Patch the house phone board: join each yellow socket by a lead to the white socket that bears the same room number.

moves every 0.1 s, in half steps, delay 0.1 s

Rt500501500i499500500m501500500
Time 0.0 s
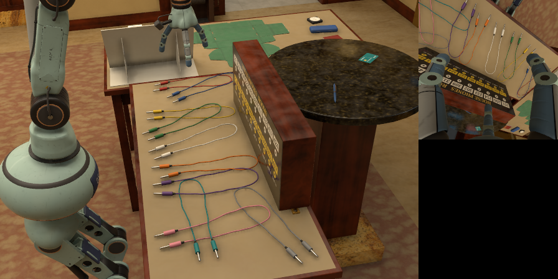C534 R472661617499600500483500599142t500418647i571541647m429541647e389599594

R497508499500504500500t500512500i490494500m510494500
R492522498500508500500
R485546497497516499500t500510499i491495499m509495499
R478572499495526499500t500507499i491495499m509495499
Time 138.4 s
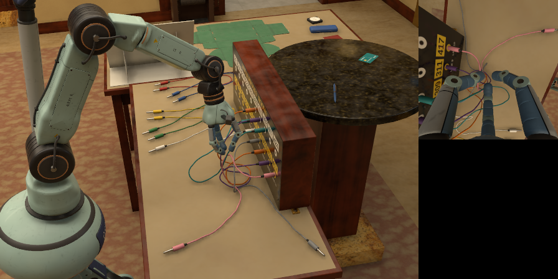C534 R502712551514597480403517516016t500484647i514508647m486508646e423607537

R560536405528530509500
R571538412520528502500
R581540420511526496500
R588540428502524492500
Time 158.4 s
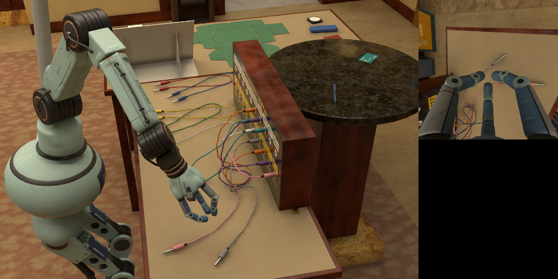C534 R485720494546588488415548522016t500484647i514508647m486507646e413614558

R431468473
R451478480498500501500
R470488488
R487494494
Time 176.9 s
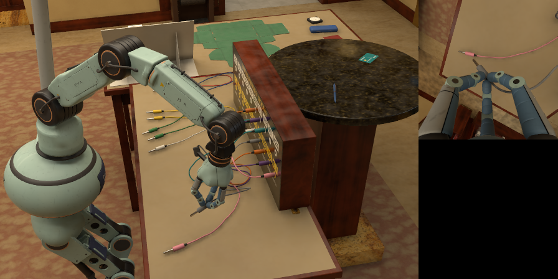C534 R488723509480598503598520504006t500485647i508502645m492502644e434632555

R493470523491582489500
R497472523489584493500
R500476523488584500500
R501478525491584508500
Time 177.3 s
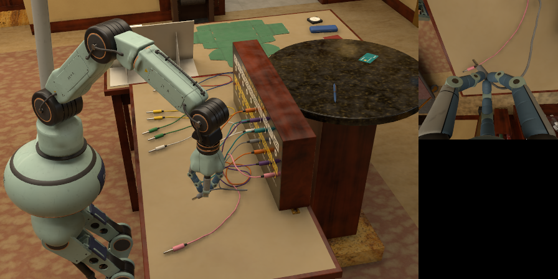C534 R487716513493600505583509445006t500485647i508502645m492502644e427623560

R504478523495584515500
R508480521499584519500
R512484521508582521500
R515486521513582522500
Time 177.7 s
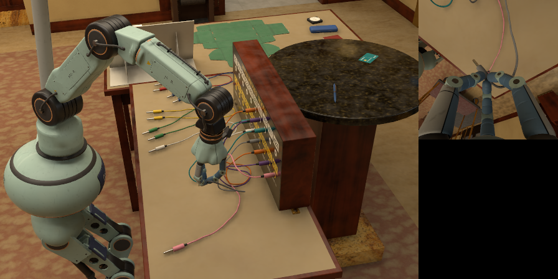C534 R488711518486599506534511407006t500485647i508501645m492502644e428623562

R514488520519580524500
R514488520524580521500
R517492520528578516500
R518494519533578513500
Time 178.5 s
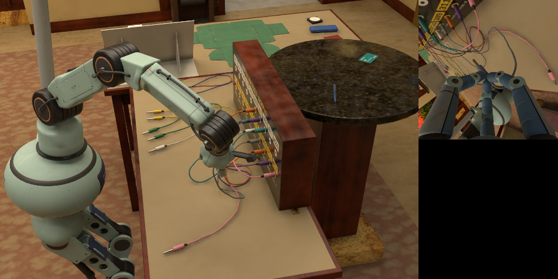C534 R496707529499581558425539446006t500485647i508502645m492502644e432635548

R535508533536576490500
R542514536534572487500
R551522540529566486500
R556528541522556487500
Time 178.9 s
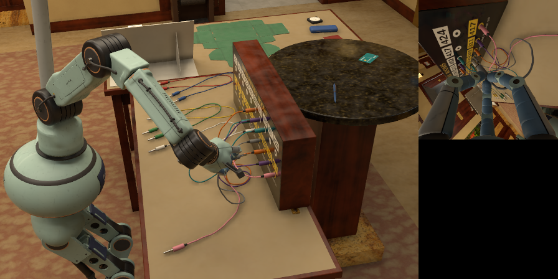C534 R505708536539562568414550504006t500485647i508501645m492502644e426628549

R553528536514538492500
R543526526507522496500
R528518516
R512508509
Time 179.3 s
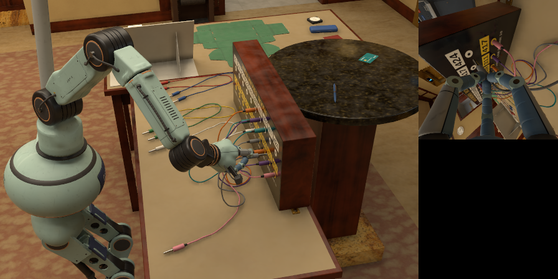C534 R517713543562552559423553535006t500485647i508502645m492502644e428627554

R505502504
R501502502499500498500
hold
R500500500
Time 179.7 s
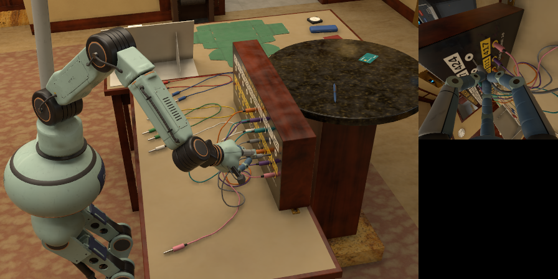C534 R518714544563551559423553535006t500485647i508502645m492502644e429627554

hold
hold
hold
R500500504501504497500
R501498506501508495500
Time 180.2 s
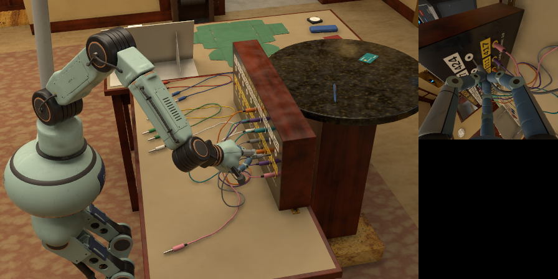C534 R518714544563551558424554536006t500485647i508502645m492502644e429627554

R501498506500508493500
R503500505500508493500
R506500503
R508498502
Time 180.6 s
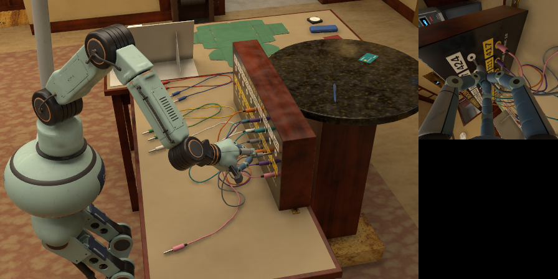C534 R519714546569548555429557540006t500485647i508502645m492502644e428626555

R513500502
R518500503
R523500503
R524498502
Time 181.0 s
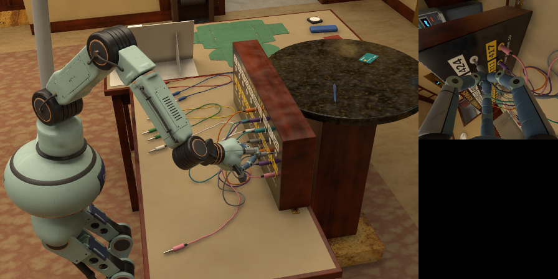C534 R522714546569548555429557540006t500485647i508502645m492502644e429627556

R527498503
R529496502
R530498503
R530498503i487495492
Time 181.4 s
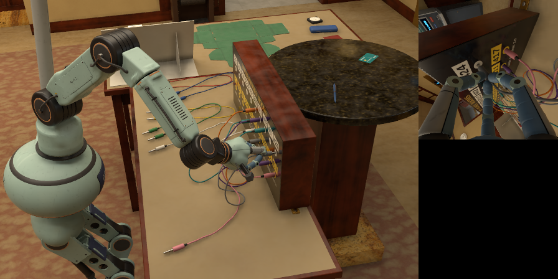C534 R527713546569548555428557540007t500485647i509505645m492505645e431629556

R529500506i487492492m513493492
R527502507i487492492m513493492
hold
R511500503501502497500
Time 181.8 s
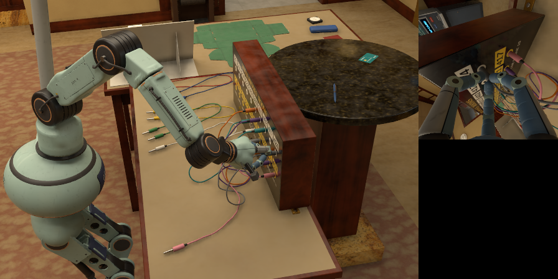C534 R530713547568548555428557540008t500485647i509506645m491506645e433630556

hold
hold
R501500502t500499500i505502502m494502502
R493500500i506502502m493502502
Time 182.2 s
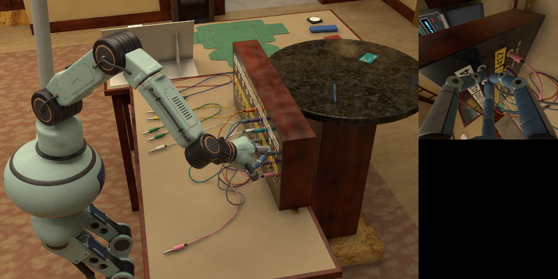C534 R530713547569547555429557541008t500485647i509506645m491506645e433631556

R493500500i507503503m493503503
R493498500i504502501m497501501
R486492492498498501500i501500500
R476486482497492502500i499500500m501499500
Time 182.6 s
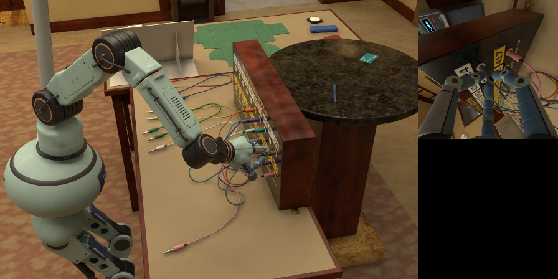C534 R528713547569547554429557541018t500484647i515508647m485508647e432629556

R460480468491476508500i499500500
R451478459482460513500m501500500
R447482457474446515500
R448488459466436517500
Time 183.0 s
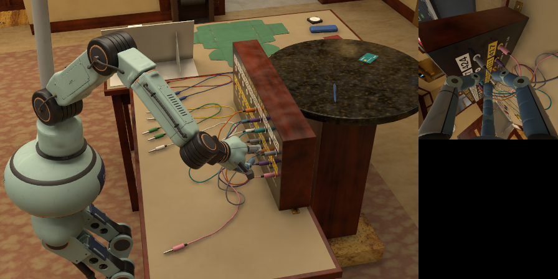C534 R519709540553557563419556518016t500484647i514508647m486508647e430629552

R454494464463432517500
R457496470461428513500
R461500472459428510500
R463504476459428505500
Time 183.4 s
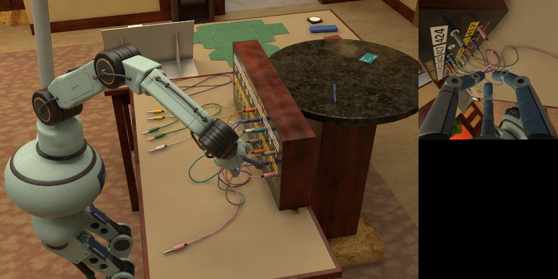C534 R508708532514578561419544462016t500484647i514508647m486508647e433637548

R465506479459426501500
R466510481460426495500
R466512481462424490500
R466512481464424486500
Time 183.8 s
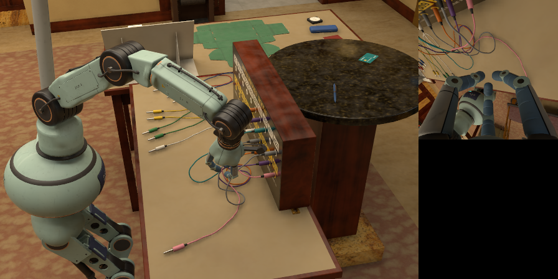C534 R499710527489593536453527416016t500484647i514508647m486508647e436637552

R466514481471424482500
R467518480479424480500
R470522476486420480500
R471524475493420481500
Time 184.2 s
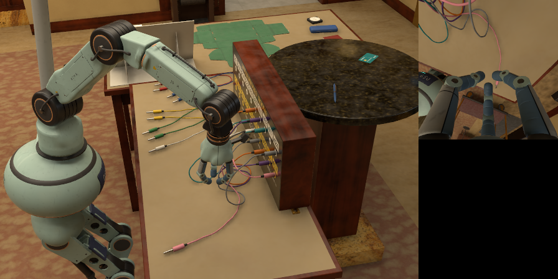C534 R492714521490599511510512401016t500484647i514508647m486508647e431625561

R475526477503422485500
R477530476509420492500
R483532475514420501500
R488534475516418507500
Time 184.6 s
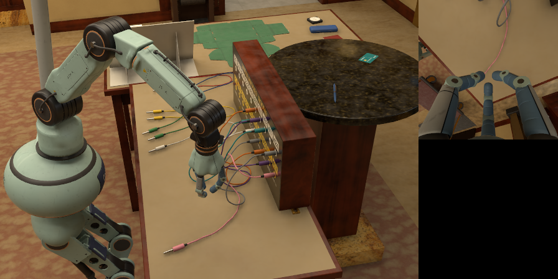C534 R486720516494599510565511425016t500484647i514508647m486508647e427622560

R490536476516422516500
R490538478514422524500
R493542481510424529500
R496542481503426533500
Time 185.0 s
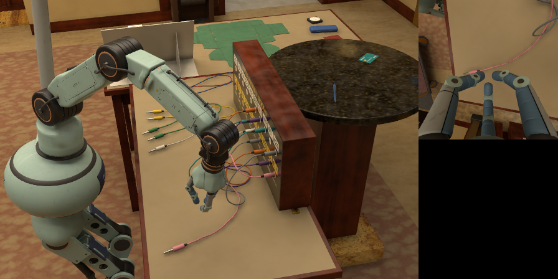C534 R484728511474596513593528475016t500484647i514508647m486508647e434634553

R496548481496426537500
R495552484492432537500
R494558485487438538500
R494560485484446532500
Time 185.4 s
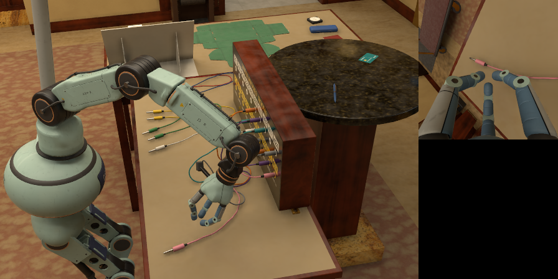C534 R482738507448585490582553522016t500484647i514508647m486508647e445648554

R490556487485462522500
R489548490489476513500
R491530493494488506500
R495518499
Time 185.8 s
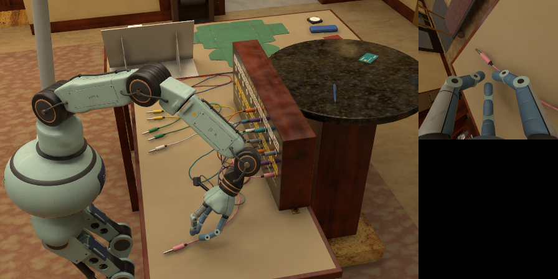C534 R479749503441575469565567536016t500484647i514508647m486508647e450656557

hold
R500502500
hold
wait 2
R487500498500502500500
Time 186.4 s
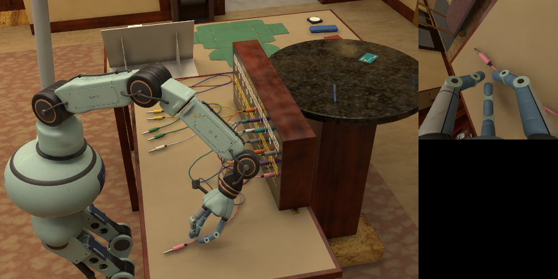C534 R479751503441574468565567536016t500484647i514508647m486508647e451657558

R474502495500506500500
R462510494500508500500
R459520494500508500500
R472528496
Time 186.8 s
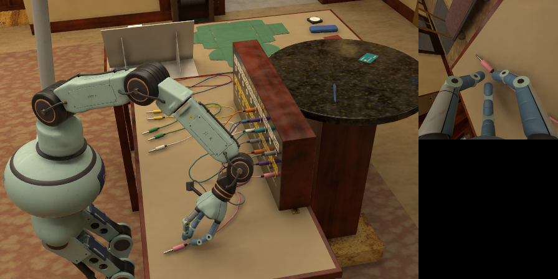C534 R473752502440574470567567533016t500484647i514508647m486508647e449655556

R485532497500502500500
R494528501
R500516500
R500510500
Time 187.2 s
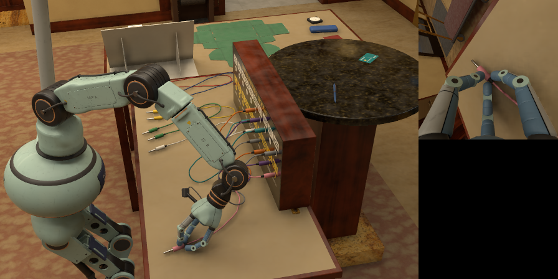C534 R470757502439574471567567532014t500484647i513505646m486505646e449656555

Ri500504501m500504501
Ri500505501m500505501
Ri500506501m500506501
Ri489497497m511497497
Ri480493490m521493490
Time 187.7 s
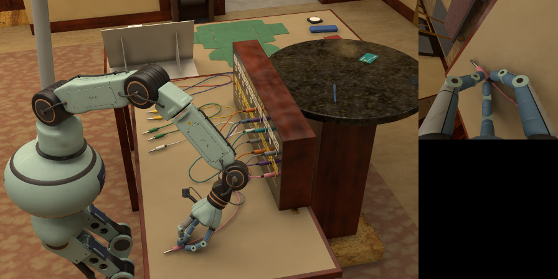C534 R470757502440574471567567532013t500484647i513504645m487504645e449657555

Ri483493491m517493491
Rt500502499i486496493m514496493
Rt500503498i487498493m513498493
Rt500504498i487498494m513498494
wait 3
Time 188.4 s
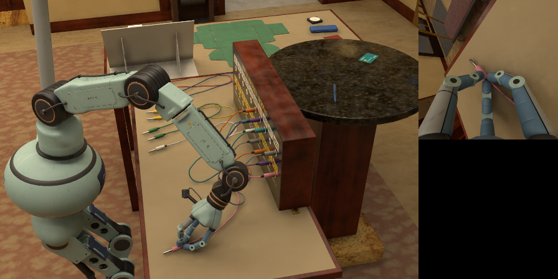C534 R470758502439574471567567532007t500483647i509501644m491501645e449657555

hold
R500486500499502498500
R501466502499506498500
R504438507500516496500
R507418512502528492500t500501500
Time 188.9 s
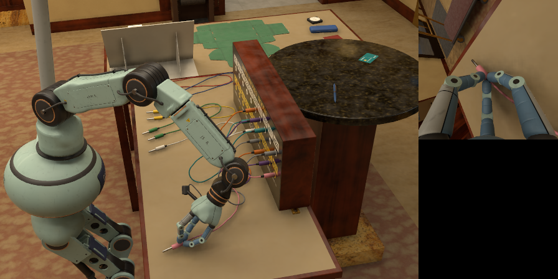C534 R470753502439575473569567529006t500485646i509501645m492501645e448655555

R512410521500546488500
R516414528498562485500
R518428531495572484500
R517440534495576487500
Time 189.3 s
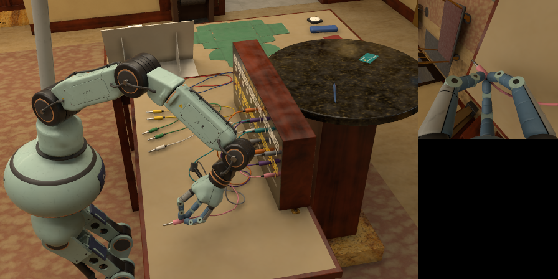C534 R473735508441581494581559501006t500485646i509501645m492501645e444647554

R518448536493578488500
R519456537489578490500
R518460538488580495500
R519464540488580500500
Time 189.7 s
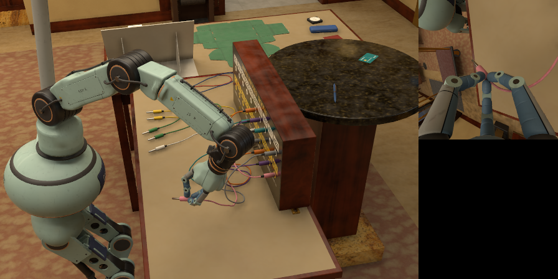C534 R477724517452586519571551451006t500485646i509501645m492501645e440643552

R519468537490580503500
R518470536491580505500
R519470537493582509500
R518472538498580513500
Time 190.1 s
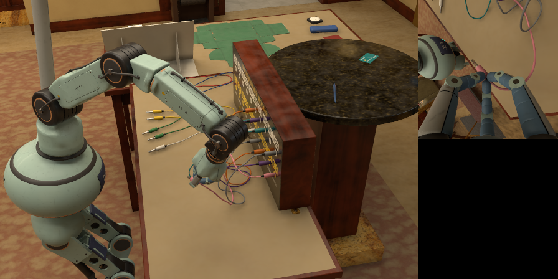C534 R482717525466587537529547416006t500485646i509501645m492501645e437638552

R519474540502582515500
R519476537506580515500
R519478537511580515500
R519480537514580513500
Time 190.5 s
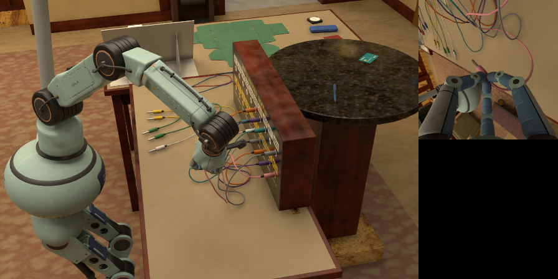C534 R487712534485583554471548417006t500485646i509501645m492501645e433633552

R520482539518580510500
R523484540520578507500
R527488542523578503500
R531492545523578500500
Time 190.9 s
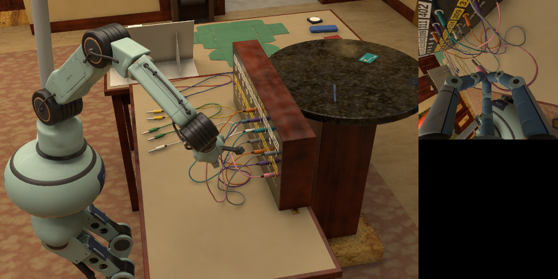C534 R493708543515575565428553455006t500485646i509501645m492501645e426625555

R538498549524578498500
R546506552523572496500
R558518552519560493500
R564526550514548492500
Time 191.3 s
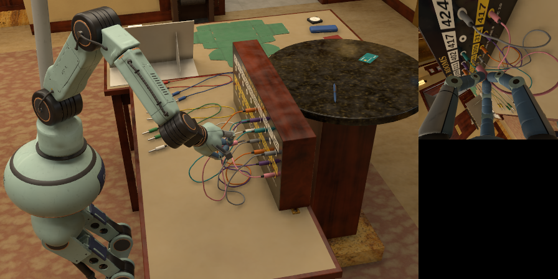C534 R503708553551563559419558509006t500485646i509501645m492501645e420616562

R557528538507530496500
R544526528503516498500
R528518516
R514508508
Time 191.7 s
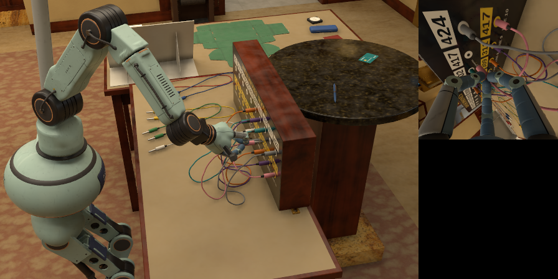C534 R515713561563559550424558528006t500485646i509501645m492501645e423617567

R506502503
hold
hold
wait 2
R503502501501504495500
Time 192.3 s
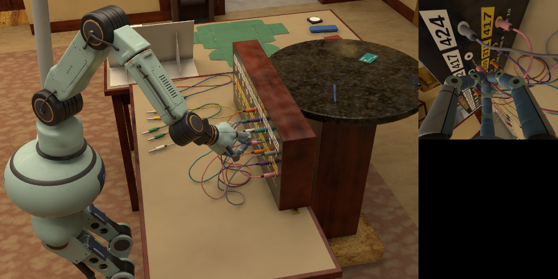C534 R516714561564558550424559528006t500485646i509501645m492501645e424617567

R504502502502508492500
R506500503
R510500501499502498500
R515500503
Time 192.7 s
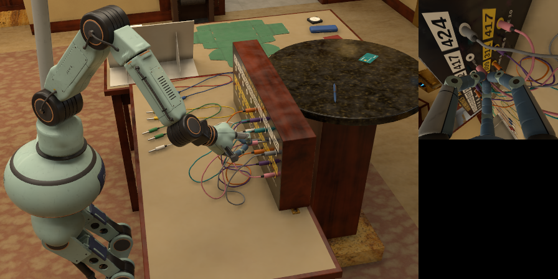C534 R517714561567556549427561531006t500485646i509501645m492501645e424617567

R521500504
R523498503
R524498502
R527496503
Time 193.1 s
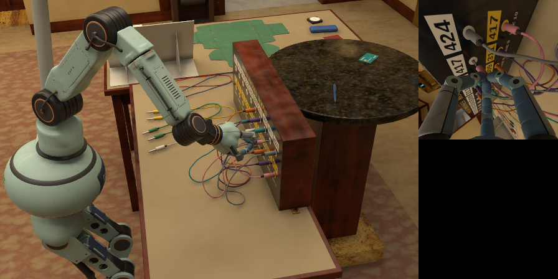C534 R521714562568556548427561531006t500485646i509501645m492501645e426619568

R529496502
R528498504
R530498503i487496493m513496493
R525500504m513495493
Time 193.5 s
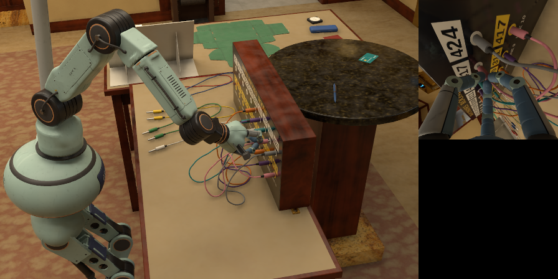C534 R525713562567556548427561531006t500485646i509503645m492503645e428621567

R518500503i486495492
R516502504i487493492m513492492
Ri486492492m512492492
hold
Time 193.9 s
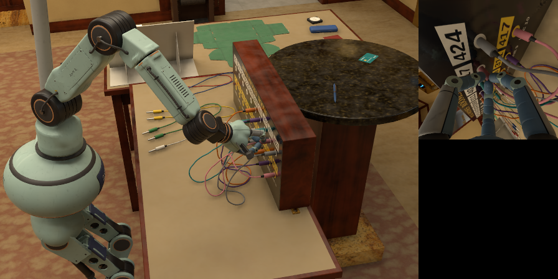C534 R527713562567556548427561531007t500486646i509505645m492506645e429621567

hold
R501502502t500499500i506503501m494503501
R491502501i507504502m493503502
R489502502i507505502m492504502
R489498497i504502501m496502501
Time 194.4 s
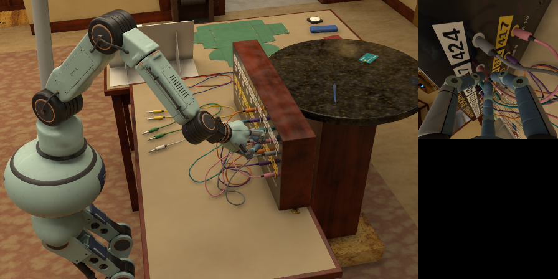C534 R527713563568556548427561531015t500485646i513508646m487507646e429621568

R483490491500498500500i500499500m500500501
R475484485500494500500i498499500m502499500
R458476480496478500500
R443472482492460502500
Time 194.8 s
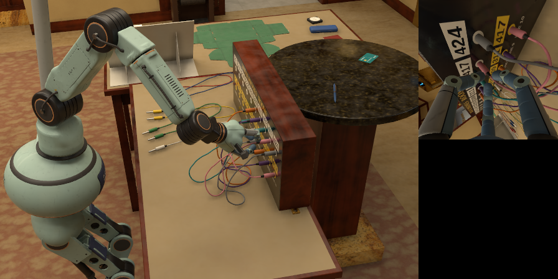C534 R522711561566556551426562528016t500485646i514508647m486508647e426619567

R438478490489442504500
R441486498486428504500
R450496506485422502500
R457502514484420500500
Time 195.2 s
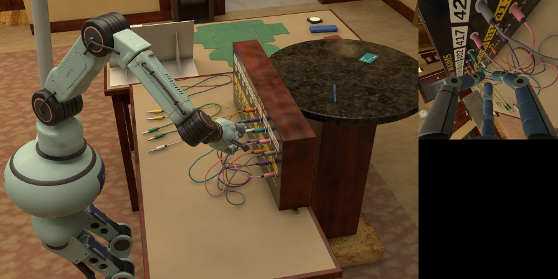C534 R508706559538562568422561488016t500485646i514508647m486508647e425620562

R460506519483418498500
R464508521484420496500
R466508525485420495500
R467508526486420492500
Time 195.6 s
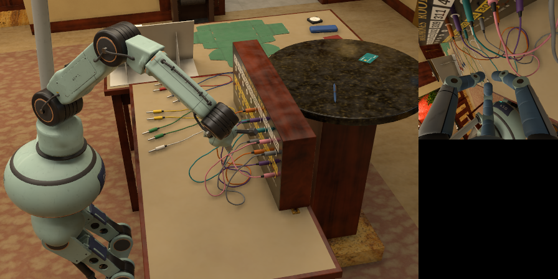C534 R499708563497571571446559439015t500485646i514508647m486508647e432627561

R467510526488420491500
R466510529488422488500
R466512529492422486500
R466512529494422485500
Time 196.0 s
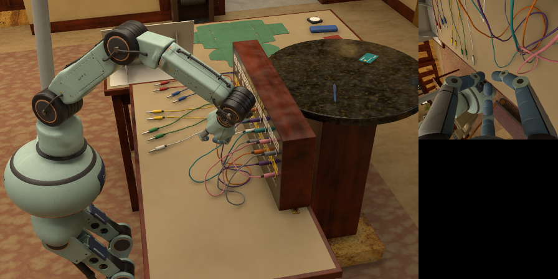C534 R490710569466578552496554416015t500485646i514508647m486508647e437629568

R466512529495420484500
R464510530497420483500
R464510530500422484500
R463510531500420484500
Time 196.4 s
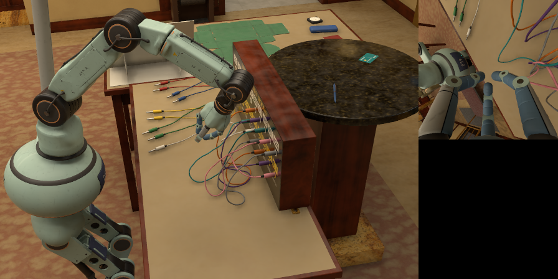C534 R482713574453584526549549428015t500485646i514508647m486508647e436625578

R463510531503420485500
R462510529507422484500
R462510529511422487500
R461510528511422487500
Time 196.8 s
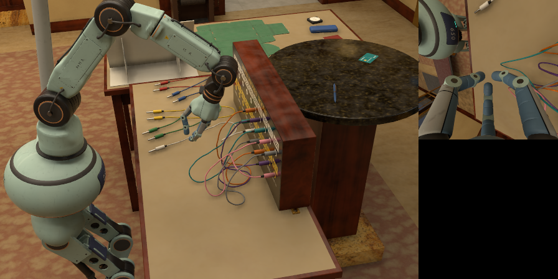C534 R474716580456590501586543472015t500485646i514508647m486508647e428616588

R464508526512426488500
R466504525512434493500
R474500520511448496500
R482498513508464498500
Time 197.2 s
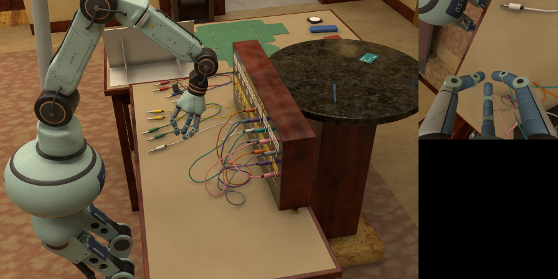C534 R466717585466593489590536523015t500485646i514508647m486508647e418609594

R490496506503478498500
R495496503502490499500
hold
hold
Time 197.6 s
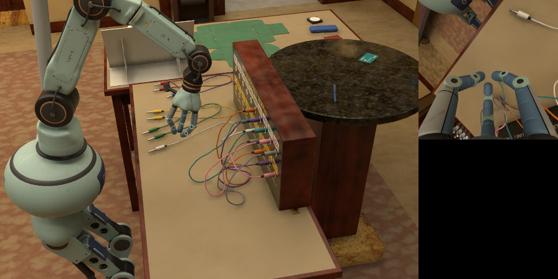C534 R465717586469594486586534537015t500485646i514508647m486508647e413607595

R500500500500500500500
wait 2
B500501500
B500505500
B500510500
B500516500
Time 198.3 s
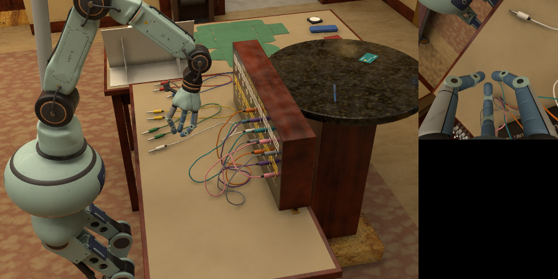C534 R465717587469594487586534537015t500485646i514508647m486508647e413606596

B501521500
B501525500
B500528501
B500531501
